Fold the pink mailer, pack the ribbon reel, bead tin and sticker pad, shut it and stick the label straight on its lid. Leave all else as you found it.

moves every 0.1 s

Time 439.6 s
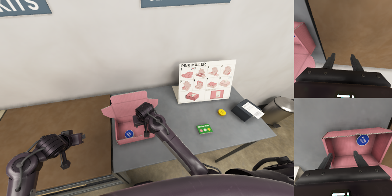C550 R500668337495598521403499477068e558626256 L413658313489587548402500478050e427621203 E488550

R554500513501500500500
R554500513
R554501513
R554502514501501500500
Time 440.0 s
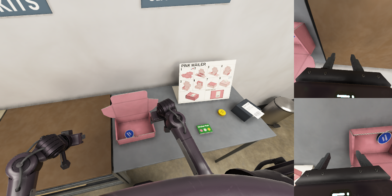C550 R524669344494597522403499477083e559627248 L413658313489587548402500478050e427621203 E488550

R554503514502501500500
R554505513
R554506513502500500500
R554506514 L500499499
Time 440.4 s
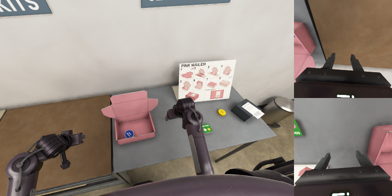C550 R548671350494597524403499478083e554627246 L413658313489587548402500478050e427621203 E488550

R554507514502500500500
R553507514
R554507513502500500500
R554507513
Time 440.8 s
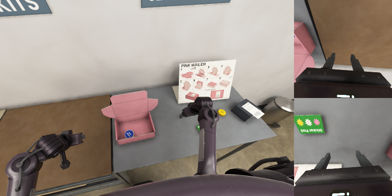C550 R568674355493596526403499477083e551626254 L412658313489587548402500478050e427621203 E488550

R554507513502501500500
R554506513
R554507513502500499500
R553507513
